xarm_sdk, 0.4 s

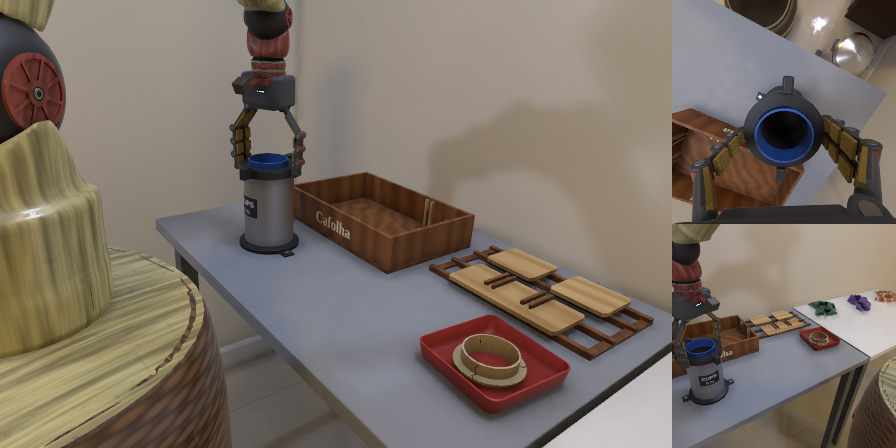R 610 254 162, 0 0 -100, -18 98 0, 112. Camera -107 -434 448, 75 54 -38, 60 -80 4
arm.set_servo_cartesian([610.2, 254.1, 161.7, -180.0, -0.1, -169.6])
arm.set_gripper_position(722)

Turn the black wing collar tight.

arm.set_servo_cartesian([609.3, 253.6, 161.7, -179.9, -0.1, -219.2])
arm.set_gripper_position(662)
